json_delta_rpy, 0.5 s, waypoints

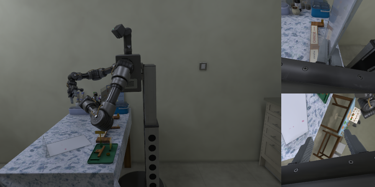R 533 -56 322, -32 82 -47, -56 24 79, 70. L 268 48 276, -21 -91 -35, -96 25 -7, 4. Base. Camera -10 1489 705, -2 -97 -23, -100 3 -3

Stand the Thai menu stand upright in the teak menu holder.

{"right": {"position": {"x": 8.4, "y": 8.5, "z": -1.3}}, "left": {"position": {"x": -99.1, "y": 15.9, "z": -92.2}, "rotation": {"roll": 7.7, "pitch": 14.9, "yaw": 12.3}, "grip": 0.00}}
